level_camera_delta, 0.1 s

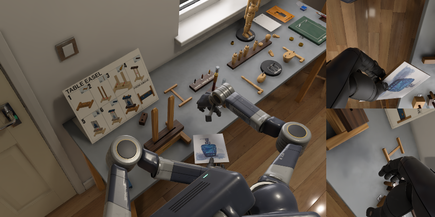R 217 1113 817, 40 91 13, -78 26 57, 68, tips 15 7 124, 21 90 126, 4 91 125, -12 92 122, -28 89 109. L 184 1056 534, 16 36 92, 0 -93 37, 0, tips 15 -40 124, 22 -54 126, 4 -53 125, -13 -51 121, -28 -51 109. Base. Camera 1268, 0 80 60, 100 0 0

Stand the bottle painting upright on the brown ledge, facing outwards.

R499477487494514510478t500512500i500490500m500488500r500488500l500488500 L468478490506506504500t501461477i497527484m501507496r501506497l501499500 B500500500
